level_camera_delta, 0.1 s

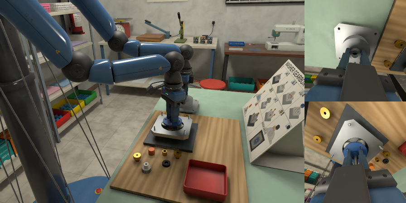R 68 431 727, 0 100 0, 47 0 -88, 23. L 150 461 989, 0 100 0, -34 0 -94, 34. Base. Camera 1367, -1 44 90, 100 3 0

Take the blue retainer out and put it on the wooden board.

R499493500500500500478 L500499500500500500490 B500500500
